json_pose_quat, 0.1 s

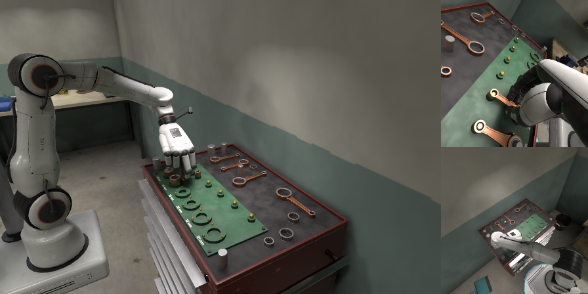R 511 50 44, 0 1 -100, 3 -100 -1, 11, tips 21 51 177, 33 83 178, 10 84 178, -14 60 79, -31 59 72. Base. Camera 197 -810 562, 44 80 -41, 87 -48 -1
{"arm": {"position": [0.511, 0.050, 0.044], "rotation": [0.004, -1.000, -0.013, -0.002], "gripper": 0.011, "thumb": [0.021, 0.051, 0.177], "index": [0.033, 0.083, 0.178], "middle": [0.010, 0.084, 0.178], "ring": [-0.014, 0.060, 0.079], "little": [-0.031, 0.059, 0.072]}, "base": [0.000, 0.000, 0.000]}

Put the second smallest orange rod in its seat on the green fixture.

{"arm": {"position": [0.511, 0.049, 0.040], "gripper": 0.000, "thumb": [0.026, 0.089, 0.160], "index": [0.030, 0.065, 0.170], "middle": [0.008, 0.066, 0.169], "ring": [-0.014, 0.061, 0.079], "little": [-0.030, 0.059, 0.073]}, "base": [0.000, 0.000, -0.001]}
